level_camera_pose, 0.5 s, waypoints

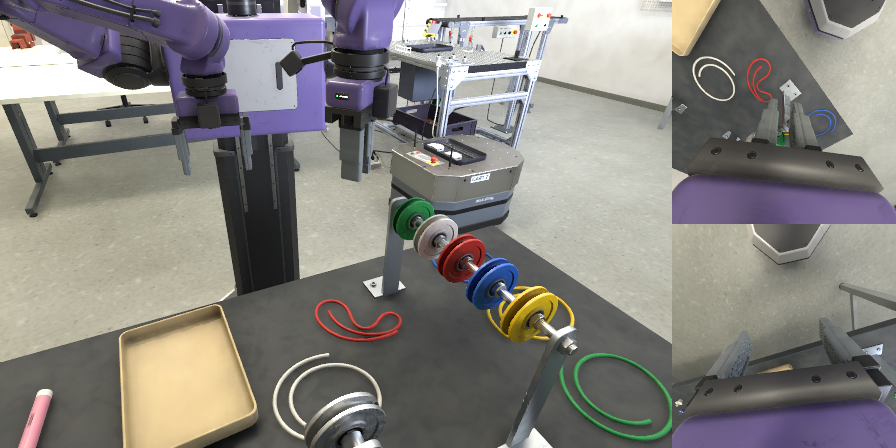R -208 276 650, 0 100 0, 97 0 25, 94. L 30 219 506, 0 100 1, 44 -1 90, 20. Camera 1242, 0 52 85, 100 -1 0
R448569413500600500597500525094 L508555376500600501544499590020

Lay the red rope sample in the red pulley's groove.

L500599369500600500526500597020
